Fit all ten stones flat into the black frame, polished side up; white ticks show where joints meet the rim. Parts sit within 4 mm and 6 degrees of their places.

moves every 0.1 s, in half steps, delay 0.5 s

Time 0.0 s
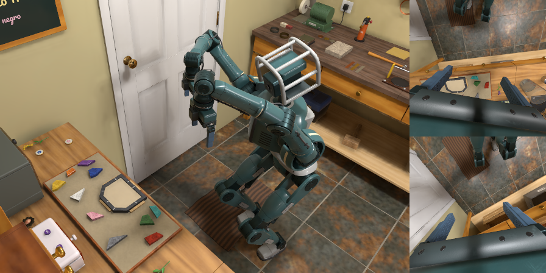C542 R494737563501600500543500410110e512697634 L504704475500600500542500409110e571685474

hold
R500496500 L500496500
R500488500e500488500 L500488500e500488500
R500474500e500474500 L500476500e501472498
R500462500e500460500 L500462500e501460498
R500454500e500456500 L500452500e497458503
R500444500e501454498 L500444500e495452520
R500448500e501454498 L500448500e497454516
R500454500e500456500 L500454500e499456506
R500462500e500458500 L500462500e501460494
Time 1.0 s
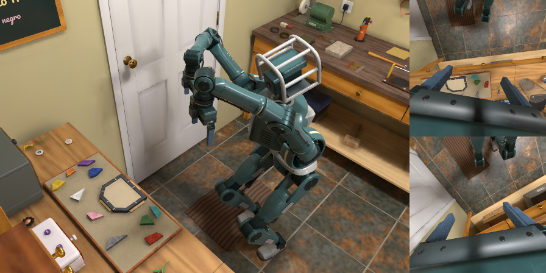C542 R494733563501600500543500410110e512694634 L504701475500600500542500409110e571683475

R500460500e500458500 L500460500e501458498
R500458500e500458500 L500456500e501456503
R500458500e500458500 L500458500e501458498
R500460500e500458500 L499460502e499458497
R500458500e500458500 L498460499e501458498
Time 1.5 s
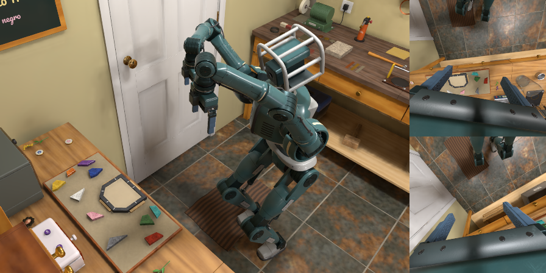C542 R494720563501600500543500410110e512683634 L504688475500600500542500409110e570671477

R500458500e500458500 L500458500e501458498
R500458500e500458500 L500456500e500458500
R500456500e500456500 L500456500e501456503
R500458500e500456500 L500458500e501456498
R500460500e499458502 L500460500e501458494
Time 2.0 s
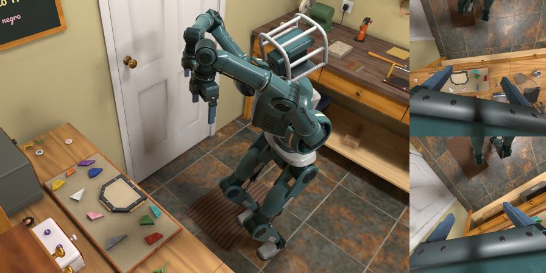C542 R494710563501600500543500410110e513672634 L504677475500600500542500409110e570660476

R500466500e499460502 L500464500e504458486
R500476500e498468504 L500476500e506464487
R500490500 L500490500e504482491
Le501496498
hold
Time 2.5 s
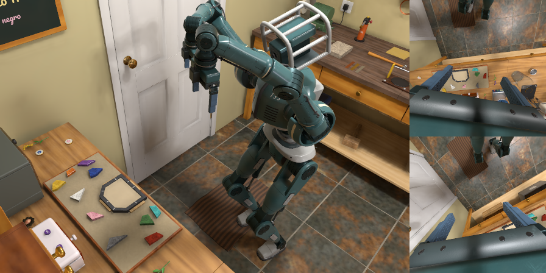C542 R494698563501600500543500410110e512658634 L504665475500600500542500409110e570647476

hold
hold
B502500501
R500498500 B509500505
B519500511
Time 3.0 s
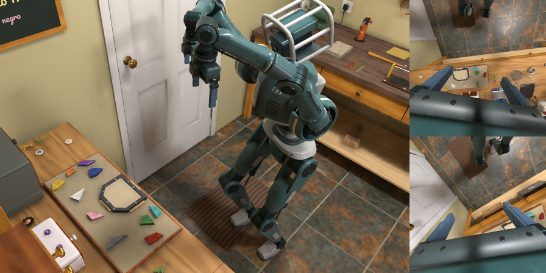C542 R494695563501600500543500410110e512654634 L504662475500600500542500409110e571642474

B531501517
B541501523
B551501528
B557502532
B563503535
L499500497 B568503538
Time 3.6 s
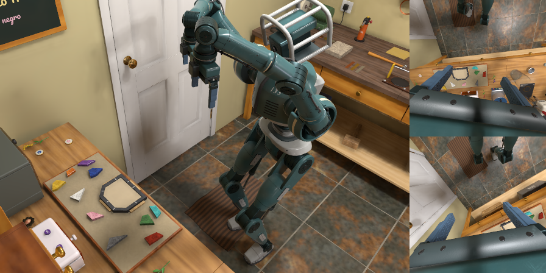C542 R491694560500600500544500410110e508654632 L502661473499600500544500410110e569642472

B571503540
B570503540
B569503539
B566502538
B561502535
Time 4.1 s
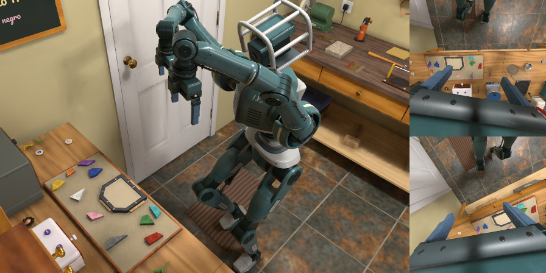C542 R468694537501600500553500415110e478654609 L488662451500600500553500415110e554642457

B555502531
B547502526
B537501521
B527500516
B517500509
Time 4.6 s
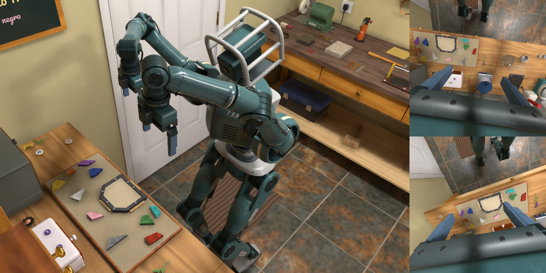C542 R438694496501600500565500424110e434654567 L471662415500600500565500424110e535642430

hold
hold
hold
hold
hold
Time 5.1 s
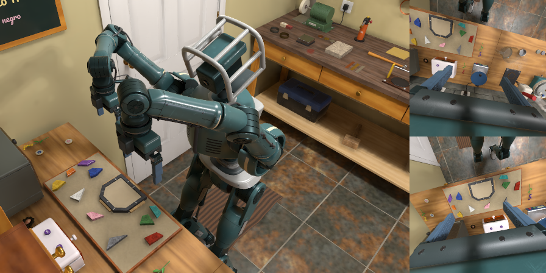C542 R425694474501600500571500430110e417654547 L465662395500600500571500430110e528642417

hold
hold
hold
E490512
E468539
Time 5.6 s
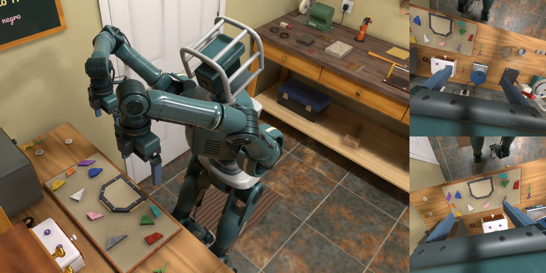C542 R425694474501600500571500430110e417654547 L465662395500600500571500430110e528642417

E440572
E420596
E416601
E432582
E458550
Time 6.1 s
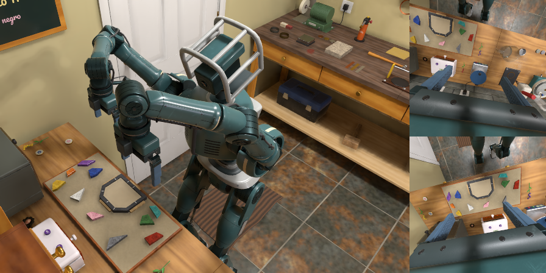C542 R425694474501600500571500430110e417654547 L464662395500600500571500430110e528642417

hold
hold
hold
hold
hold
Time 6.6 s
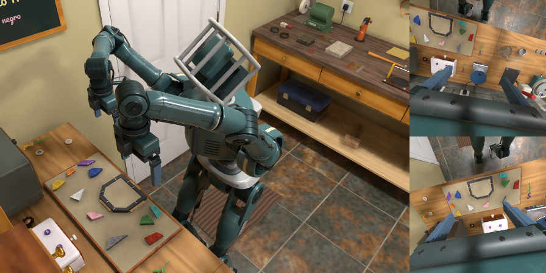C542 R425694474501600500571500430110e417654547 L464662395500600500571500430110e528642417

hold
R483524506500518500492 L529500485
R462552516500536500484 L559500468e564494466
R444580524500554500500 L590498452
R435594527500564500490e470558536 L604500443
R429602529500570500500e466570534 L615500438
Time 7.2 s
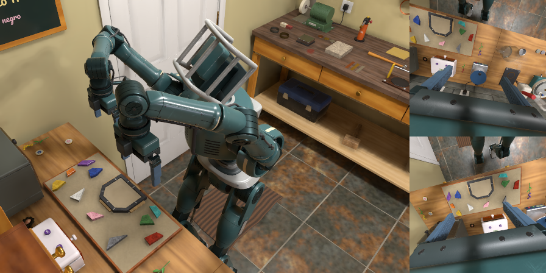C542 R425694474501600500571500430110e417654547 L464662395500600500571500430110e528642417

R427602530500572500493e469574533 L615502438
R427602530500572500500e473576533 L617500439e592504487
R427602530499572502492e478574530 L614502440e581500500
R427602530499572502500e484570526 L598500449e565500509
R428602529499572502492e490562522 L580500457e546500509
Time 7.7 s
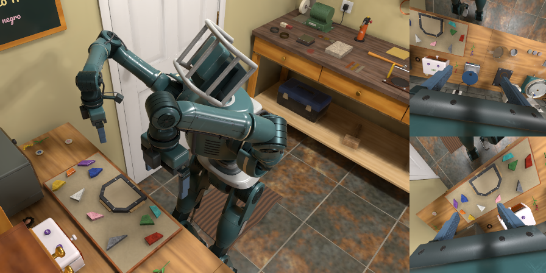C542 R413712479501600500537500407086e413662553 L484662384500600500571500430110e544641410

R428602529500572500500e491558518 L556500470e529500509
R425602530500572500492 L535500481e518500504
R427602530498570499500e493546506 L516500491e507500503
R429600529499568502500e493542502
R437588526499560502500e493532495
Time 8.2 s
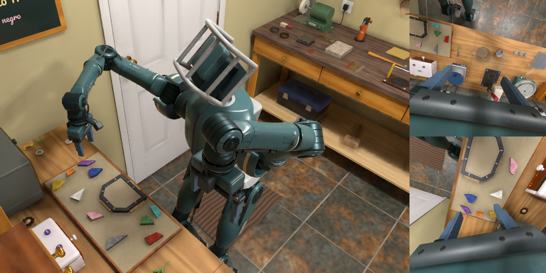C542 R394738487501600500474500403066e406681560 L512662370499600500571500430110e566643407

R448570519499550502500e493518489
R465548513499534502500
R480530508500522500500
R490512503
hold
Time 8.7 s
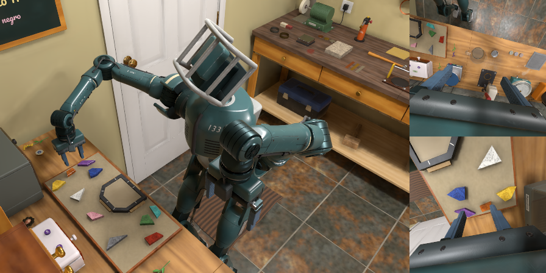C542 R374767495500600500419500441055e404695562 L519662366500600500571500430110e571642408

R498498499499500502500
hold
R500500500
hold
hold
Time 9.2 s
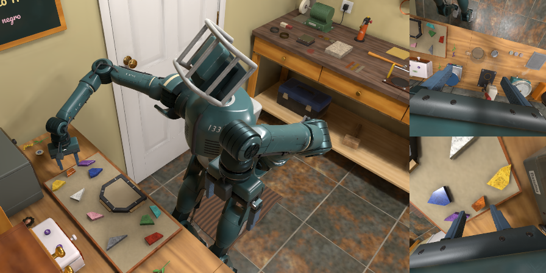C542 R369774497500600500410500457055e403697560 L519662366500600500571500430110e571642408

R501522498500500500495
R499542497
R499544497
R499528497500500500495
R500514500 L500500500
R500506500e500514504
Re500512504
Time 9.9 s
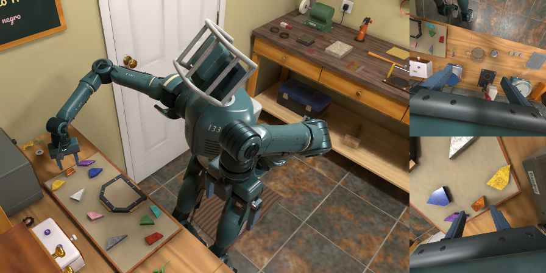C542 R369775497499600499410499457053e403697560 L519662366500600500571500430110e571642408

R499502502
hold
R500500500500500500495
hold
R500500500498500499495
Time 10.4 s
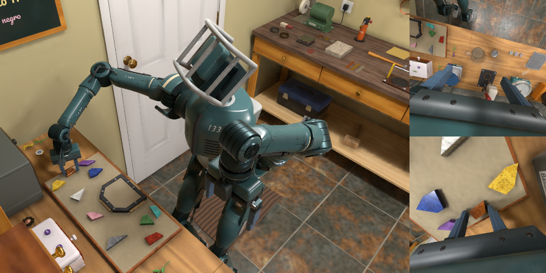C542 R369782496500600500410499457045e402700558 L519662366500600500571500430110e571642408

hold
R500500500500500500495
hold
hold
hold
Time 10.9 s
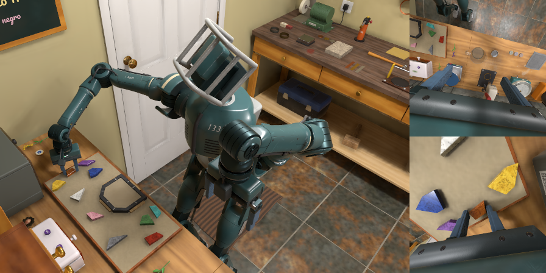C542 R368783497500600500410500457040e402701559 L519662366500600500571500430110e571642408

R503480499
R510460497500496500500
R533454493500478500500
R560462488500456500500
R586478481500434500500
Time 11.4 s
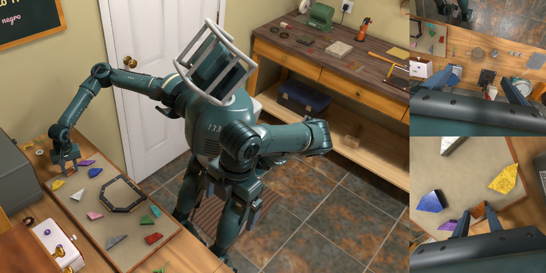C542 R368783497500600499410499457035e402701559 L519662366500600500571500430110e571642408

R605492475502418501500e503492503
R615500472502412501500
R617500471501410498500
R617502471501410498500
R615506472501412498500
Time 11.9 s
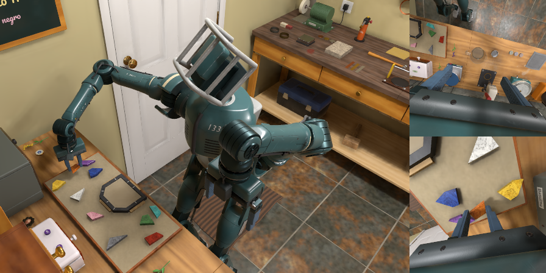C542 R380774494500600499425499434035e404699563 L519662366500600500571500430110e571642408

R598506477500424500500e488490464
R582504481500436500500
R556502487500456500500
R536502490501474498500
R517502495501488498500
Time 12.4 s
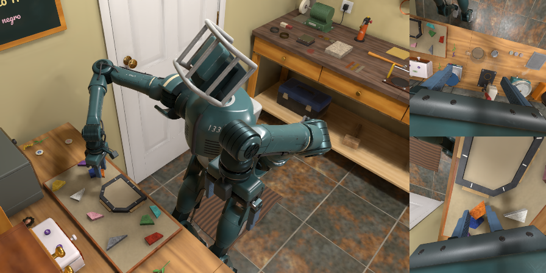C542 R410774487500600500495500400035e402698559 L519662366500600500571500430110e570643408

hold
hold
hold
hold
hold
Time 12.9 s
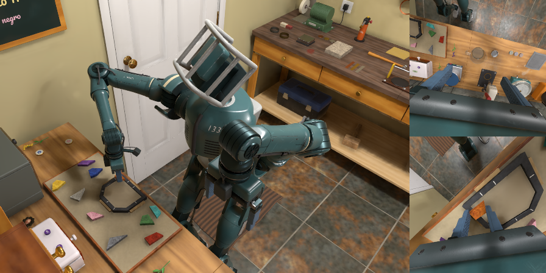C542 R423775484500600500531500405035e400696552 L519662366500600500571500430110e570643408

hold
R499502497
R499508497
R501512498
R500516500
R499516502
R499514504
R501510503
R499508502
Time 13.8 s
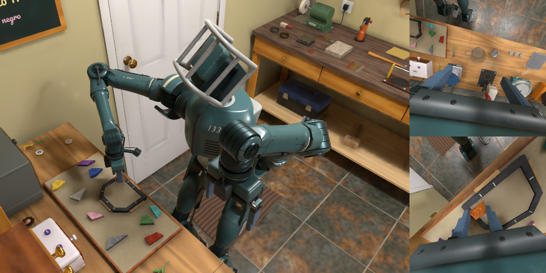C542 R423775484501600500531500405035e400696551 L519662366500600500571500430110e570643408

hold
R500502500
hold
hold
R500502500500500500510
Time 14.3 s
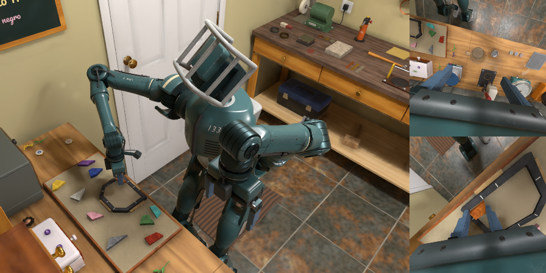C542 R423779484501600500531500405035e400698551 L519662366500600500571500430110e570643408

R500502500500500500505
hold
hold
R500490500
R500474500
R486470510500502500500
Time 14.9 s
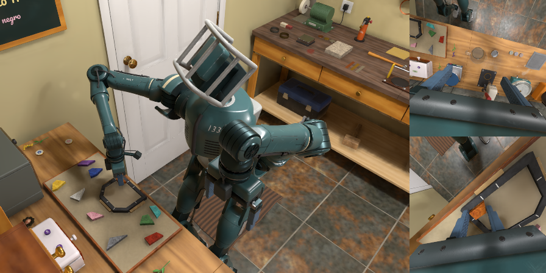C542 R423780484501600500531500405044e400698551 L519662366500600500571500430110e570643408

R461480526500506500500
R428490544500512500503
R405498561500516500500e530510579
R391500568500518500503e534514581
R388500572500518500500e533514566
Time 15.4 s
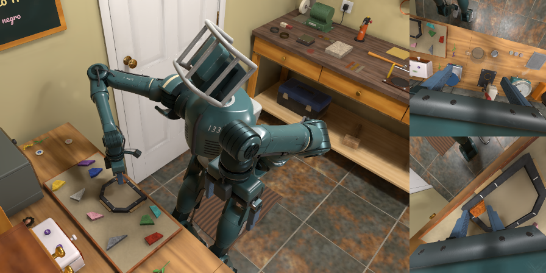C542 R423776484501600500531500405040e400697551 L519662366500600500571500430110e570643408

R397500566500516500500
R413500557502514501500
R433500541502512501500
R456500526
R475500514499504502500
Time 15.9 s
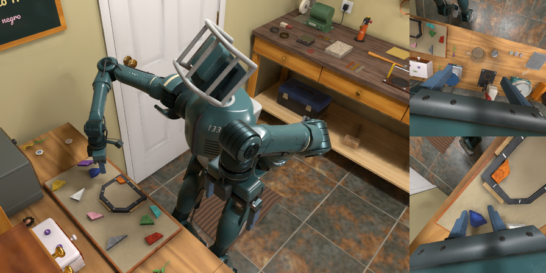C542 R398775499501600499518499402044e408700572 L518662366500600500571500430110e571642408

hold
hold
hold
hold
R500500500
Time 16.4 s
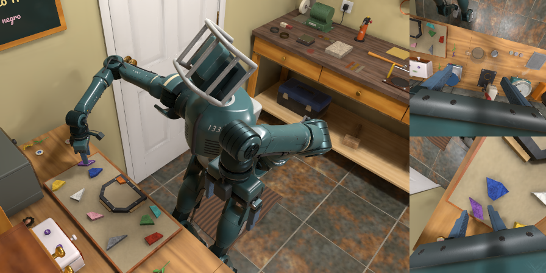C542 R383775509501600500510500400044e411702576 L519662366500600500571500430110e571642408

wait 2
R498520499500500500495
R497540497
R499542497500500500495
R498528499
R500516500
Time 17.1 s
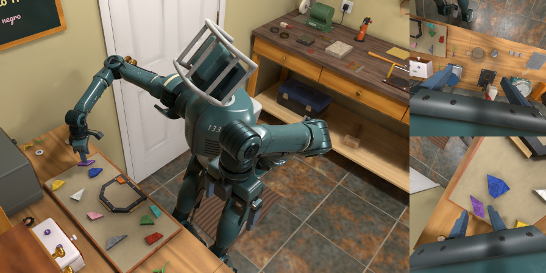C542 R383775509500600499509499400044e411702577 L519662366500600500571500430110e571642408

hold
R500502500
hold
R500500500500500500495
hold
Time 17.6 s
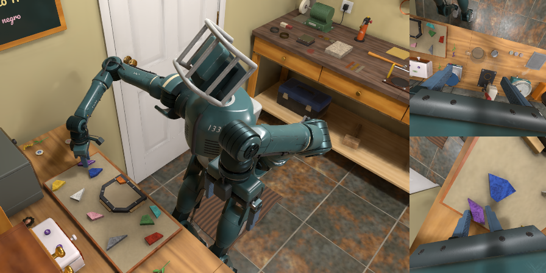C542 R382782509500600499509499400034e410703575 L518662366500600500571500430110e571642408

R500500500500500500495
hold
R500500500500500500495
hold
hold
hold
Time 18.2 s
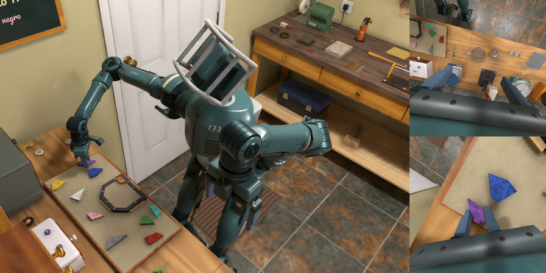C542 R382783509500600499509499400026e409703575 L519662366500600500571500430110e571642408

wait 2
R503480499
R507460492
R525452473
R545460453
R567476429e475478452
R580490410
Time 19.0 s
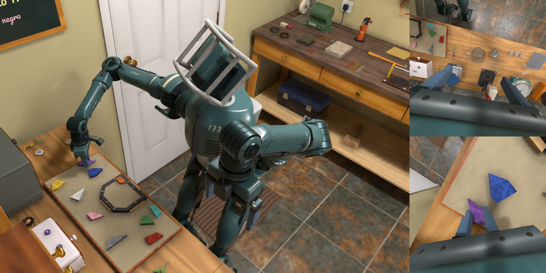C542 R382783509500600499509499400025e409703575 L519662366500600500571500430110e571642408

R587498402
R589502403
R589500405e471480395
R589500405e477482383
R589502403e485484379
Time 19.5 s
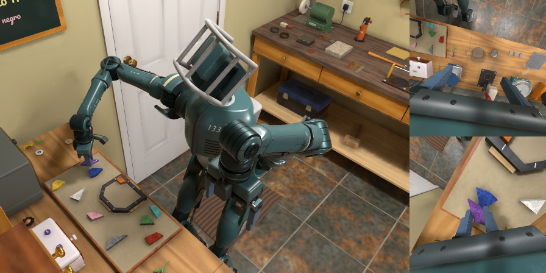C542 R393773497500600500509500400025e405698567 L519662366500600500571500430110e571643408

R589504405e495492376
R578504416e503496388
R564504432e508498409
R543504454
R526500471
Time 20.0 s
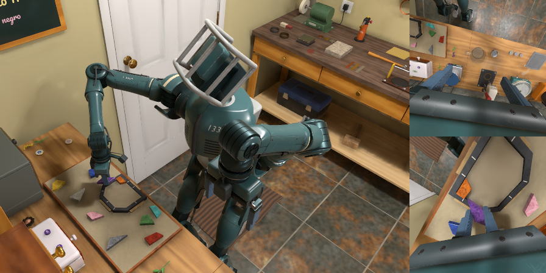C542 R414773475500600500509500400025e399694545 L518662366500600500571500430110e571643408

R511498487
hold
hold
hold
hold
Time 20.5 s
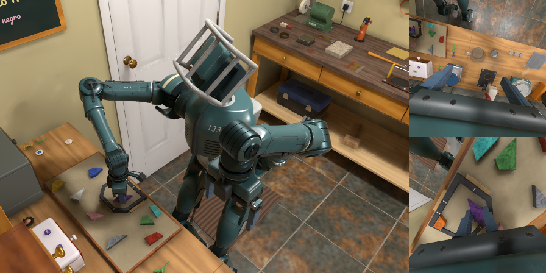C542 R432774456500600500509500400025e400693519 L519662366500600500571500430110e571642408

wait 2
R497506501
R496510505
R496514505
R499516502
R501516498
R501512496
R501510496
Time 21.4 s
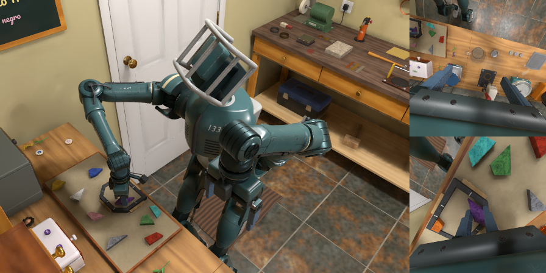C542 R433775454500600500509500400025e400694517 L519662366500600500571500430110e571643408

R501508498
hold
R500502500
hold
hold
